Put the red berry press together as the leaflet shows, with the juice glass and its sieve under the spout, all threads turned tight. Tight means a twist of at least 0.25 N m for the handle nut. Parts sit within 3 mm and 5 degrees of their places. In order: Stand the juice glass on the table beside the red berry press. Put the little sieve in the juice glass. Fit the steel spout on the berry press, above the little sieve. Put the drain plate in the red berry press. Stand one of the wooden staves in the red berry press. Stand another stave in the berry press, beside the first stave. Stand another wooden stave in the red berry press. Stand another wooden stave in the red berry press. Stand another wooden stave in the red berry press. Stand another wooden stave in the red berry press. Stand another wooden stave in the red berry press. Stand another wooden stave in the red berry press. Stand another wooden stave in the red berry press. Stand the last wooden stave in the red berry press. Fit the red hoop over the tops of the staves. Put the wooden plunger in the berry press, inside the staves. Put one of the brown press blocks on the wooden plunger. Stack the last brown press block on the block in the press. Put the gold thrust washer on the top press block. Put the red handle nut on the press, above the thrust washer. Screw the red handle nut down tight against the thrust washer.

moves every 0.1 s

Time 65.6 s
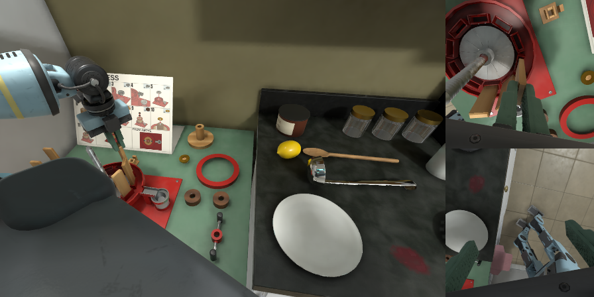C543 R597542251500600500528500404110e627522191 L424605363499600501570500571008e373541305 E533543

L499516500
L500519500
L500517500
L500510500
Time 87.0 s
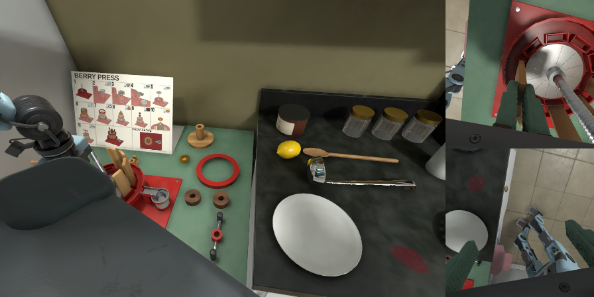C543 R597542252500600500528500404110e627523191 L409613334499600500515500599008e376506288 E533543

hold
L500502500500500500500
hold
L500498499
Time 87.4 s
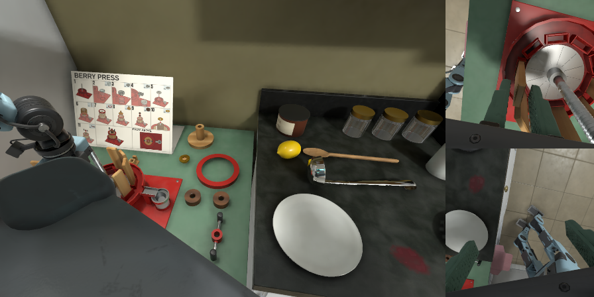C543 R597542252500600500528500404110e627523191 L409613334499600499515501599024e376506289 E533543

L500491499
L498484502
L488479511500499501500
L477479520
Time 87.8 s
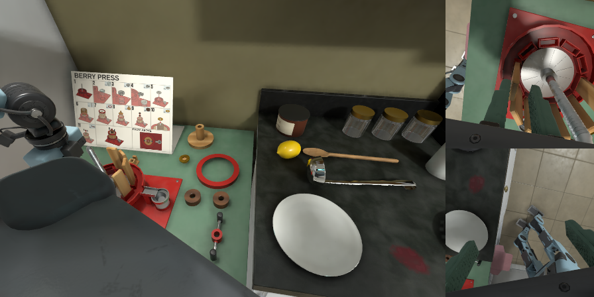C543 R597542252500600500528500404110e627523191 L406606337498600499514501599024e376504285 E533543

L469484527501499502500
L463491531501498503500
L462496532
L462499531500499502500
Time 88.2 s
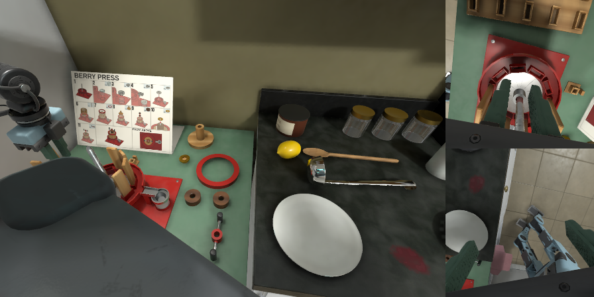C543 R597542252500600500528500404110e627523191 L390602350496600500512501599024e374506286 E533543

L462502531500498503500
L462506532501498503500
L462510532501499503500
L463514530501499504500
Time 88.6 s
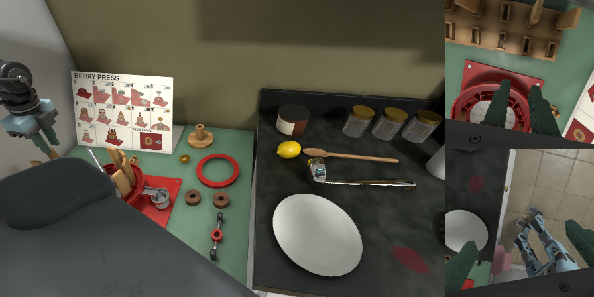C543 R597542252500600500528500404110e627523191 L374605364492600500510501600024e373515294 E533543

L464518529501498504500
L465520530501498503500
L466522530500499503500
L468521528500499503500
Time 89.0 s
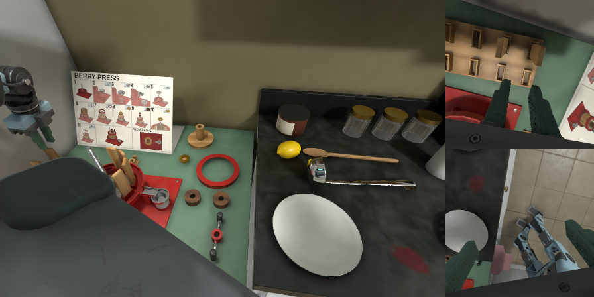C543 R597542252500600500528500404110e627523191 L359614377489599500507501600024e374532304 E533543

L473518523501499503500
L480513517501499503500
L490507508
L497503503
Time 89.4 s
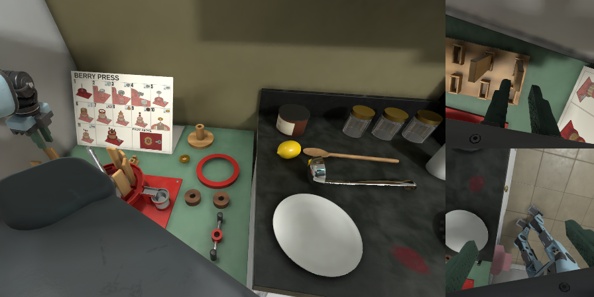C543 R597542251500600500528500404110e627523191 L351619383487599500506501600024e376548309 E533543

hold
hold
L498507499
L497515498
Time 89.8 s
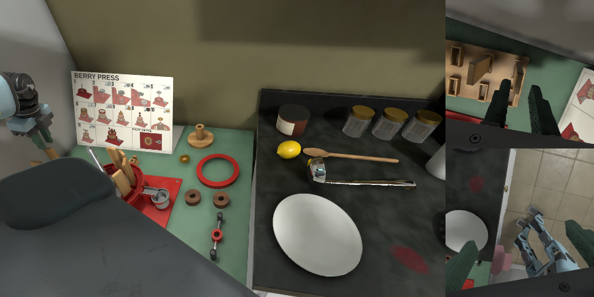C543 R597542252500600500528500404110e627523191 L351621383486599501506500600024e376548309 E533543

L498518498
L499516499
L500510500
hold
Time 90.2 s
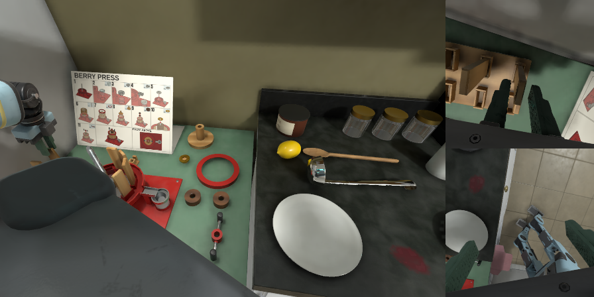C543 R597542252500600500528500404110e627523191 L351627382486599501506500600024e377552310 E533543

hold
L500499500500499500476
hold
hold
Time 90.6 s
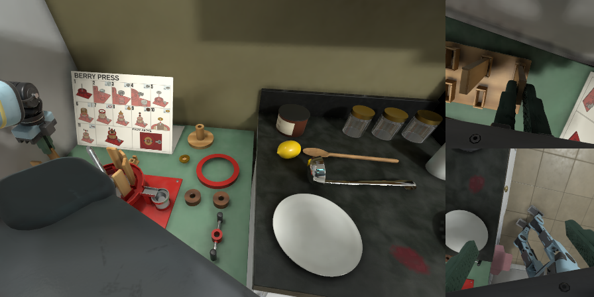C543 R597542252500600500528500404110e627523191 L351626383486599500505500600008e377552310 E533543

hold
hold
hold
L500488500
L502475500
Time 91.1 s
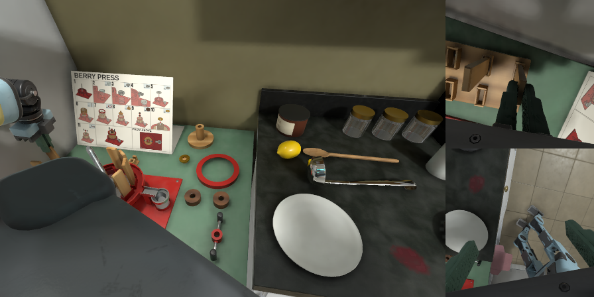C543 R597542251500600500528500404110e627523191 L351623382486599501505500600008e377551310 E533543

L514469496501496500500
L529471491500492500500
L538475488499489500500
L542479487500487499500e497473490
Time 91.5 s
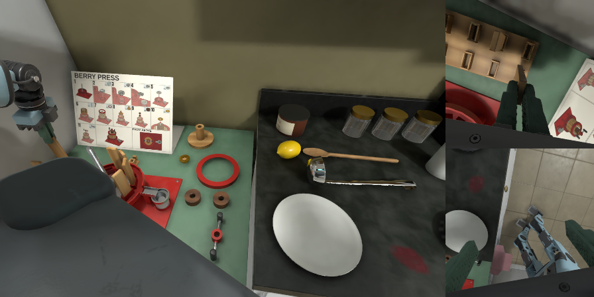C543 R597542252500600500528500404110e627523191 L364611379485599499492500600008e375535306 E533543

L545483487500487499500
L546486487500487499500
L547492486500486499500
L549496486499486499500
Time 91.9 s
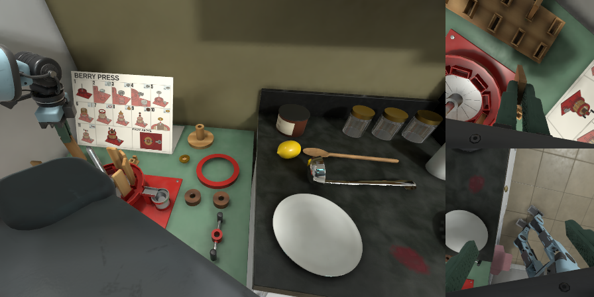C543 R597542252500600500528500404110e627523191 L384605372486599496472500596008e374527303 E533543

L549499486499487500500
L547500487500488500500
L538500489500490500500
L527500492500492499500
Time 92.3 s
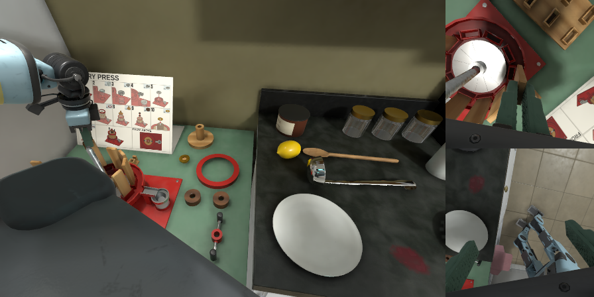C543 R597542252500600500528500404110e627523191 L402605367486599494456500590008e375528305 E533543

L515500496
hold
hold
L500500500
L500501500
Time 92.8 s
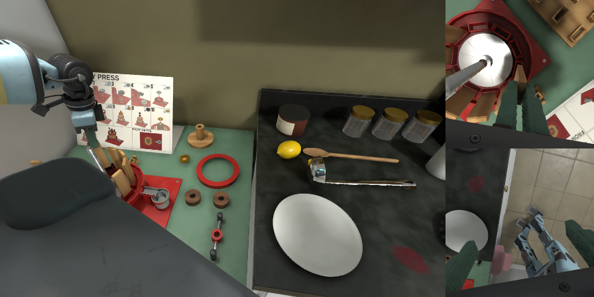C543 R597542252500600500528500404110e627523191 L404605366487599493454500589008e375529305 E533543

L500503499500499500500
L499506498
L499510499
L499513500
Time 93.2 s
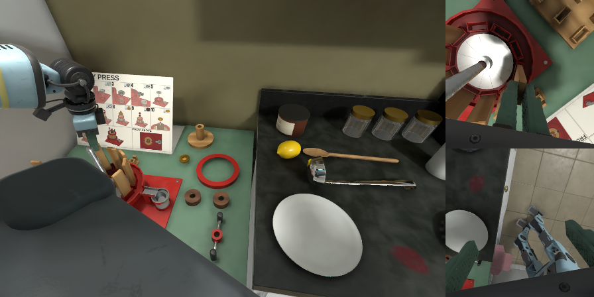C543 R597542252500600500528500404110e627523191 L404608366488599493453500588008e375530305 E533543

L500515500
L500514500
L500508500
hold
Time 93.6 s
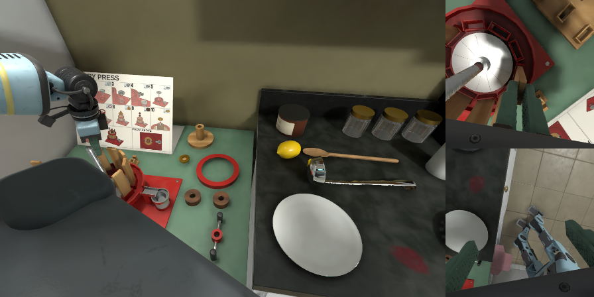C543 R597542252500600500528500404110e627523191 L404612366487599493453500588008e375532306 E533543

hold
hold
L500503500499500500516
hold
L500501500
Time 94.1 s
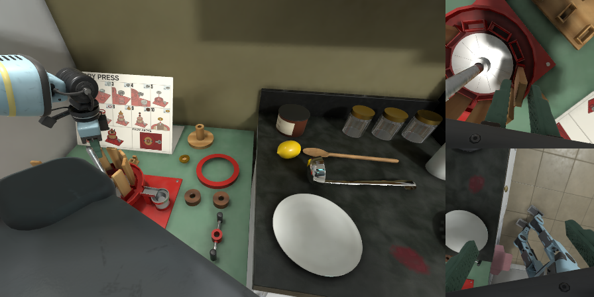C543 R597542252500600500528500404110e627523191 L404613366487599493453501588024e375533306 E533543

hold
L501495500
L502487501
L493480501501502500500
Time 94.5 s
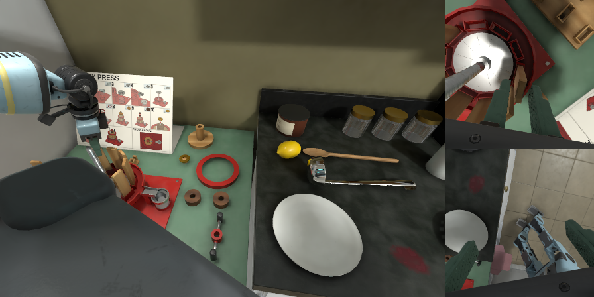C543 R597542252500600500528500404110e627523191 L404611366487599493453501588024e375532306 E533543

L477477501501506499500
L464480501501510497500
L454487501501512497500
L450496501501513497500
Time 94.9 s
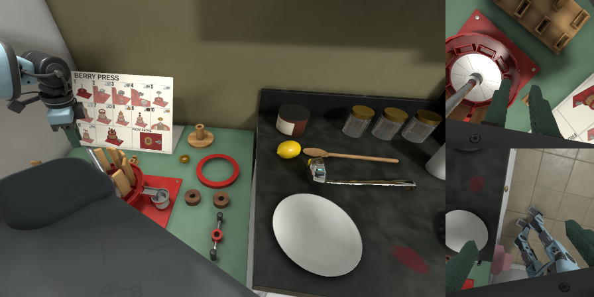C543 R597542252500600500528500404110e627523191 L390603367490599496466500594024e374521300 E533543

L449503501501513497500
L451510500501514497500
L454518500500514497500
L456524500500513497500
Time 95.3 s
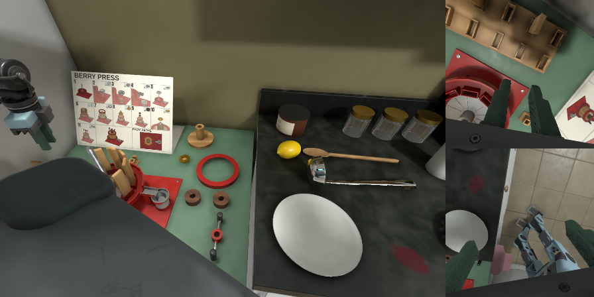C543 R597542252500600500528500404110e627523191 L369607367495600499486500599024e372522296 E533543

L457527500500513497500
L462525500500512497500
L470520500500510498500
L481513500500506499500
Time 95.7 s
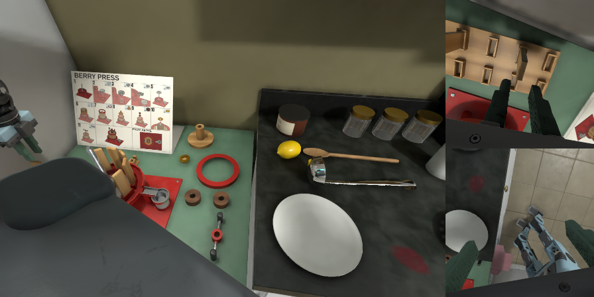C543 R597542252500600500528500404110e628523191 L352618367500600499503501600024e371532299 E533543

L492505500500503500500
hold
hold
hold
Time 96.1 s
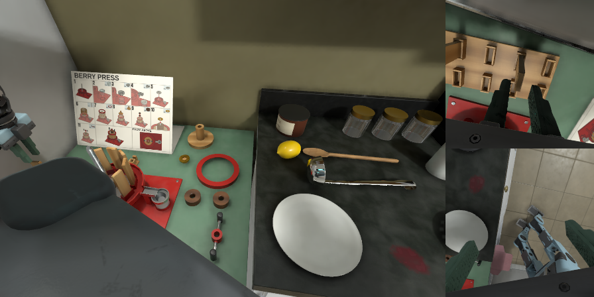C543 R597542252500600500528500404110e627523191 L350619367500600499506501600024e371533300 E533543

L499508499501499500500
L499515499
L500517499
L499515500
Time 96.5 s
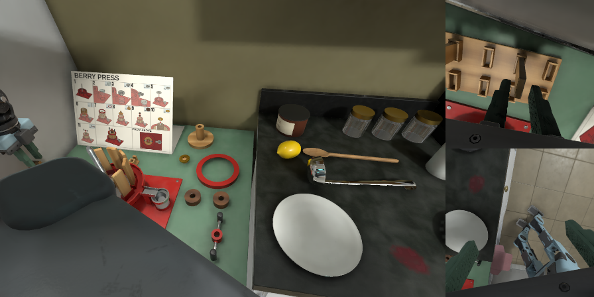C543 R597542252500600500528500404110e627523191 L350624367500600500505500600024e371535301 E533543

L499509500
L500503500
hold
L500500500500500500476
